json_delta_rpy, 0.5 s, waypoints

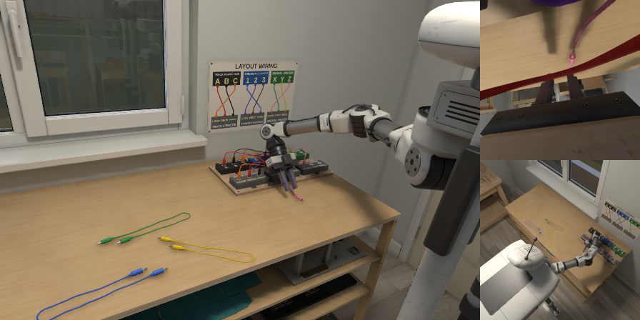R 719 -35 50, -69 -2 -72, 4 -100 0, 26. Base. Camera -75 671 616, 78 -47 -41, -49 -87 7

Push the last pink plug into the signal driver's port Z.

{"arm": {"position": {"x": -16.5, "y": -30.4, "z": -35.0}, "rotation": {"roll": 0.0, "pitch": 0.0, "yaw": -2.5}}}
